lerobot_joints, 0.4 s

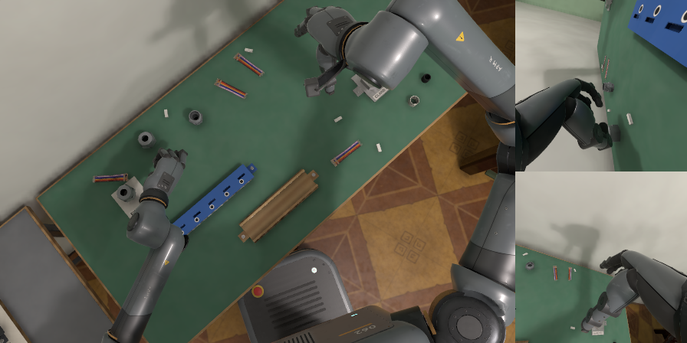R joints 80 66 -39 92 -107 95 -141, 585 -159 419, 0 0 -100, 100 0 0, 96, tips 17 -13 122, 29 106 123, 6 107 125, -18 107 121. L joints 9 54 -36 115 11 -30 -6, 601 209 68, 66 21 -72, -48 86 -19, 18, tips 18 -22 107, 26 -69 108, 6 -44 74, -13 -40 66. Torso joints 622. Camera 319 44 1057, 17 -5 -98, -34 -94 -1
{"right_j1.pos": 80.4, "right_j2.pos": 65.6, "right_j3.pos": -38.8, "right_j4.pos": 92.0, "right_j5.pos": -107.5, "right_j6.pos": 94.7, "right_j7.pos": -141.1, "right_grip.pos": 100, "right_thumb_x.pos": 16.8, "right_thumb_y.pos": -12.7, "right_thumb_z.pos": 121.9, "right_index_x.pos": 29.1, "right_index_y.pos": 105.9, "right_index_z.pos": 123.5, "right_middle_x.pos": 5.6, "right_middle_y.pos": 107.0, "right_middle_z.pos": 124.6, "right_ring_x.pos": -18.0, "right_ring_y.pos": 106.8, "right_ring_z.pos": 121.1, "left_j1.pos": 8.9, "left_j2.pos": 54.4, "left_j3.pos": -35.5, "left_j4.pos": 114.6, "left_j5.pos": 11.2, "left_j6.pos": -29.8, "left_j7.pos": -6.1, "left_grip.pos": 19, "left_thumb_x.pos": 17.7, "left_thumb_y.pos": -21.7, "left_thumb_z.pos": 107.2, "left_index_x.pos": 26.0, "left_index_y.pos": -69.2, "left_index_z.pos": 107.9, "left_middle_x.pos": 5.6, "left_middle_y.pos": -43.7, "left_middle_z.pos": 73.9, "left_ring_x.pos": -13.1, "left_ring_y.pos": -40.0, "left_ring_z.pos": 66.1, "t1.pos": 622.5}

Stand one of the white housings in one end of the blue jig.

{"right_j1.pos": 80.4, "right_j2.pos": 65.6, "right_j3.pos": -38.8, "right_j4.pos": 92.0, "right_j5.pos": -107.5, "right_j6.pos": 94.7, "right_j7.pos": -141.1, "right_grip.pos": 100, "right_thumb_x.pos": 16.8, "right_thumb_y.pos": -12.7, "right_thumb_z.pos": 121.9, "right_index_x.pos": 29.1, "right_index_y.pos": 105.9, "right_index_z.pos": 123.5, "right_middle_x.pos": 5.6, "right_middle_y.pos": 107.0, "right_middle_z.pos": 124.6, "right_ring_x.pos": -18.0, "right_ring_y.pos": 106.8, "right_ring_z.pos": 121.1, "left_j1.pos": 8.6, "left_j2.pos": 52.6, "left_j3.pos": -36.6, "left_j4.pos": 112.2, "left_j5.pos": 8.6, "left_j6.pos": -27.9, "left_j7.pos": -7.5, "left_grip.pos": 21, "left_thumb_x.pos": 17.3, "left_thumb_y.pos": -20.8, "left_thumb_z.pos": 107.8, "left_index_x.pos": 25.9, "left_index_y.pos": -71.3, "left_index_z.pos": 108.7, "left_middle_x.pos": 5.6, "left_middle_y.pos": -43.6, "left_middle_z.pos": 74.7, "left_ring_x.pos": -13.1, "left_ring_y.pos": -40.0, "left_ring_z.pos": 66.8, "t1.pos": 622.5}
